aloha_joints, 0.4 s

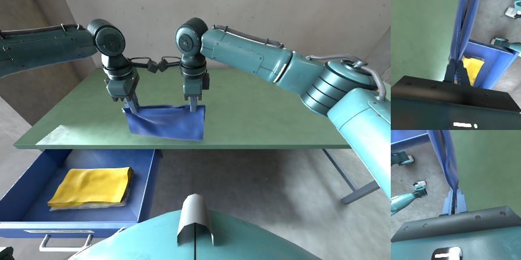R joints 91 9 -80 75 82 -98 -24, 520 5 985, 12 -1 -99, 99 -1 12, 7. L joints 105 41 -100 93 96 -86 -38, 514 196 984, 11 1 -99, -99 -1 -11, 7. Torso joints 355. Base. Head 0 45. Camera 110 0 1285, 71 0 -71, 0 -100 0
[1.830, 0.715, -1.744, 1.631, 1.676, -1.494, -0.660, 0.07, 1.591, 0.152, -1.401, 1.310, 1.437, -1.702, -0.421, 0.06, 0.355, 0.000, 0.000, 0.000, -0.001, 0.787]

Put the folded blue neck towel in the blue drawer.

[1.830, 0.713, -1.744, 1.631, 1.676, -1.495, -0.658, 0.05, 1.591, 0.155, -1.400, 1.313, 1.438, -1.702, -0.421, 0.05, 0.355, 0.000, 0.068, 0.002, -0.001, 0.786]
